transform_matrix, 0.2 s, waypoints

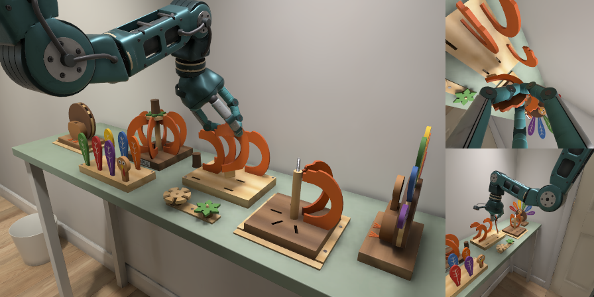R 521 -11 157, 48 -39 -79, 37 -72 58, 0, tips 0 -6 151, 5 3 151, -11 6 152. Base. Camera 18 -446 381, 68 63 -37, 68 -73 -1
matrix: 0.796 0.374 0.477 0.521 0.571 -0.724 -0.387 -0.011 0.201 0.580 -0.790 0.157; gripper: 0.000; thumb: 0.000 -0.006 0.151; index: 0.005 0.003 0.151; middle: -0.011 0.006 0.152
base: 0.000 0.000 0.000

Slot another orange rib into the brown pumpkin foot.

matrix: 0.694 0.500 0.518 0.526 0.700 -0.638 -0.322 -0.032 0.169 0.586 -0.793 0.157; gripper: 0.021; thumb: 0.000 0.013 0.138; index: -0.021 -0.011 0.129; middle: 0.018 -0.010 0.130
